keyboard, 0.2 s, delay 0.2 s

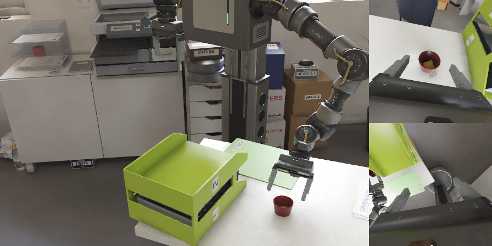R -73 419 1336, 0 100 0, -74 0 67, 110. L 295 787 1001, -44 50 -75, -86 0 51, 102. Camera 845, -2 46 89, 100 4 0

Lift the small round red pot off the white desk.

L> a4 f7 s9 x23
